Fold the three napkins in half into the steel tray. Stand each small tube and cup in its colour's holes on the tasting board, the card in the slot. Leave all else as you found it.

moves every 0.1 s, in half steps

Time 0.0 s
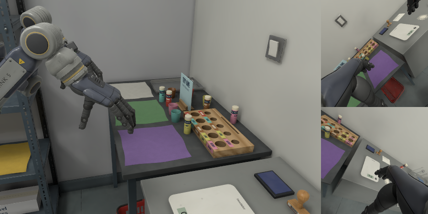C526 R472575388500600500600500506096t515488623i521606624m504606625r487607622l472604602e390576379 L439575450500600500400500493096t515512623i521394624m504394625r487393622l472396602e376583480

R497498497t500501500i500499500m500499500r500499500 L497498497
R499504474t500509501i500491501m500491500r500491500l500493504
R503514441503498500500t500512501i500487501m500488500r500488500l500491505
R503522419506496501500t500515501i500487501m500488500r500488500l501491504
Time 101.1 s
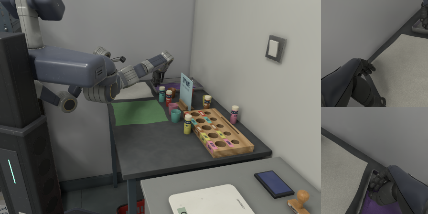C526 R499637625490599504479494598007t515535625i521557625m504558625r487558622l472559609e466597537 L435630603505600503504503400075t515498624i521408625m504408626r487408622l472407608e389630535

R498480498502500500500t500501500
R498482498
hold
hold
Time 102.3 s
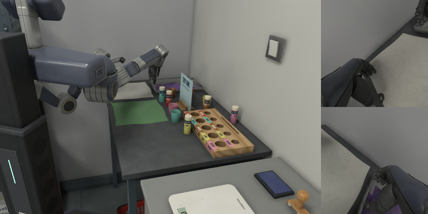C526 R493630621501600504472496596061t515509624i521585625m504585625r487585622l473585610e456597539 L435632603508600502508502400059t515489624i521416625m504415625r488414622l472412609e388631534

R454500473500492496500l500503500 L498506498
R454500473498492498500 L498506498
R457502477498494498500 L498506498t500501500
R472508485500496498500 L498506498
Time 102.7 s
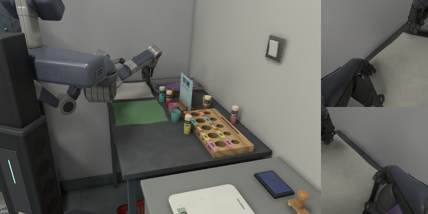C526 R484630616503600504467497594062t515508624i521585625m504585625r487586622l472588610e446602537 L435634603509600502508502400061t515491624i521415625m504415625r488414622l472412609e388632533

R487518492 L498508496
R493520495 L498510496
R493520495 L500510498
R491520495 L500508498
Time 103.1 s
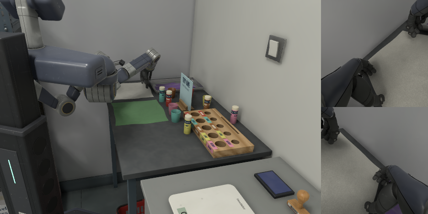C526 R483635615503600504467497594062t515508624i521585625m504585625r487586622l472588610e443605536 L435636603509600502508502400061t515491624i521415625m504415625r488414622l472412609e387633533

R491518495 L498506496
R496510497 L498504496
hold
hold
hold
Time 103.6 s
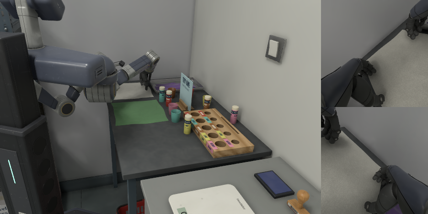C526 R482637615503600504467497594062t515508624i521585625m504585625r487586622l472588610e443607536 L435637603509600502508502400061t515491624i521415625m504415625r488414622l472412609e386634532

R498502498 L500502500
R500506498e500494502 L500504500
R500506498e500494502 L500506500
R500506498498500500500 L500506498
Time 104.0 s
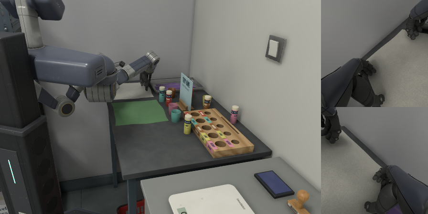C526 R482638615502600504467497594062t515508624i521585625m504585625r487586622l472588610e442607536 L435638603509600502508502400061t515491624i521415625m504415625r488414622l472412609e386634532

R500508498 L502506498
R500506498 L502506500
hold
hold
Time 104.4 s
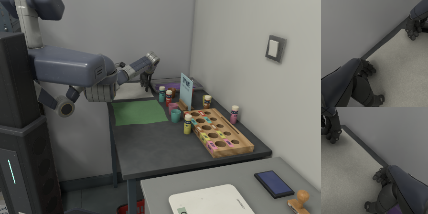C526 R482639615502600503467498594061t514509624i521585625m504585625r487586622l472588610e443607535 L436639603509600503508502400062t515492624i521415625m504415625r488414622l472412609e386635532

R500502498t501506500i500494500m500492500r500492500l500493500 Lt500495500i500506500m500505500r500508500l500508500
Rm500490500r500490500l500490500 Lr500510500l500510500
Ri500494500m500495500r500495500l500493499 Li500505500r500505500l500504500
Rt500506500i500495500m500497500r500497500l500498499 Lt500495500i500505500m500505500r500504500l500502500
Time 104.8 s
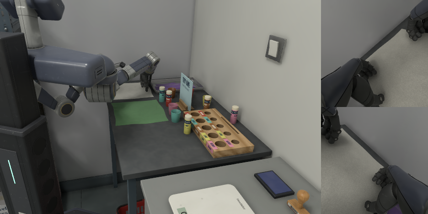C526 R482639614503600502467499594053t515510624i521579625m504577625r487578622l473578610e443607535 L436639603509600503508502400056t514490624i521421625m504418625r488422622l472421609e386634532

Rm500498500 Lm500505500
Rt500501500i500501500m500499500r500497500l500499500 Lt501495500
Rt501507500i500499500m500499500r500495499l500495500 Lt501495500m500505500
Rt501514499i500495499m500497499 Lt500495500
